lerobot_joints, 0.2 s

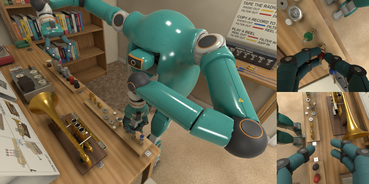R joints 40 103 -21 115 134 -71 32, 366 -290 1071, 5 56 -82, 100 -10 0, 30, tips 0 -24 146, 12 23 147, -12 23 147. L joints 69 57 -63 134 -103 93 -126, 313 144 889, 1 -1 -100, -82 57 -1, 5, tips 0 11 145, 12 -11 147, -12 -10 146. Torso joints 475. Base. Camera 599 397 1397, -58 -51 -63, -69 72 6
{"right_j1.pos": 39.7, "right_j2.pos": 103.4, "right_j3.pos": -21.2, "right_j4.pos": 114.8, "right_j5.pos": 134.2, "right_j6.pos": -71.1, "right_j7.pos": 31.8, "right_grip.pos": 24, "right_thumb_x.pos": 0.0, "right_thumb_y.pos": -23.9, "right_thumb_z.pos": 145.6, "right_index_x.pos": 11.5, "right_index_y.pos": 22.9, "right_index_z.pos": 146.9, "right_middle_x.pos": -11.5, "right_middle_y.pos": 22.9, "right_middle_z.pos": 146.8, "left_j1.pos": 69.0, "left_j2.pos": 57.3, "left_j3.pos": -62.6, "left_j4.pos": 133.7, "left_j5.pos": -103.1, "left_j6.pos": 92.9, "left_j7.pos": -126.2, "left_grip.pos": 4, "left_thumb_x.pos": 0.0, "left_thumb_y.pos": 11.1, "left_thumb_z.pos": 145.3, "left_index_x.pos": 11.5, "left_index_y.pos": -11.4, "left_index_z.pos": 146.6, "left_middle_x.pos": -11.5, "left_middle_y.pos": -10.3, "left_middle_z.pos": 146.1, "t1.pos": 475.0, "forward.pos": 0.0, "left.pos": 0.0, "turn_left.pos": 0.0}

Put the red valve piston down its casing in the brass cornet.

{"right_j1.pos": 39.7, "right_j2.pos": 103.4, "right_j3.pos": -21.2, "right_j4.pos": 114.8, "right_j5.pos": 134.2, "right_j6.pos": -71.1, "right_j7.pos": 31.8, "right_grip.pos": 24, "right_thumb_x.pos": 0.0, "right_thumb_y.pos": -24.2, "right_thumb_z.pos": 145.6, "right_index_x.pos": 11.5, "right_index_y.pos": 23.1, "right_index_z.pos": 147.1, "right_middle_x.pos": -11.5, "right_middle_y.pos": 23.1, "right_middle_z.pos": 147.0, "left_j1.pos": 70.7, "left_j2.pos": 57.7, "left_j3.pos": -61.2, "left_j4.pos": 134.5, "left_j5.pos": -100.3, "left_j6.pos": 93.9, "left_j7.pos": -126.0, "left_grip.pos": 0, "left_thumb_x.pos": 0.0, "left_thumb_y.pos": 1.7, "left_thumb_z.pos": 141.2, "left_index_x.pos": 11.5, "left_index_y.pos": -3.7, "left_index_z.pos": 144.2, "left_middle_x.pos": -11.5, "left_middle_y.pos": -4.1, "left_middle_z.pos": 144.0, "t1.pos": 475.1, "forward.pos": -0.1, "left.pos": 0.0, "turn_left.pos": 0.0}
